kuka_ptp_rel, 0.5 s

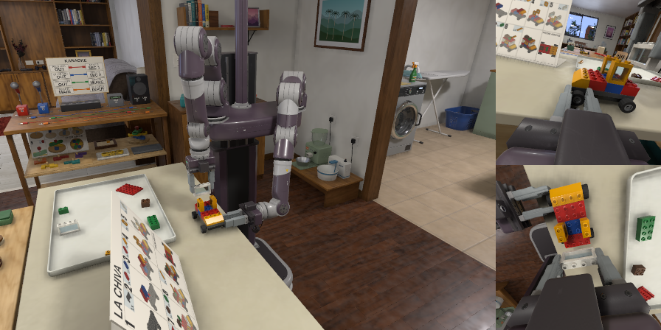R joints 36 20 46 126 1 -12 -35, 214 -303 117, 0 0 -100, -4 -100 0, 63. L joints -40 97 46 18 -52 -78 15, 326 -259 22, -1 -100 1, -100 1 -1, 27. Torso joints 787. Base. Camera 1193 -638 662, -80 43 -41, 47 88 1

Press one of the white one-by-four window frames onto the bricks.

R: PTP_REL {A1 -0.53, A2 2.73, A3 1.62, A4 -2.16, A5 0.09, A6 -2.21, A7 0.45}
R: GRIP(52.8)
L: PTP_REL {A1 0.03, A2 -0.04, A3 0.07, A4 0.01, A5 -0.02, A6 -0.06, A7 -0.04}
L: GRIP(0.0)
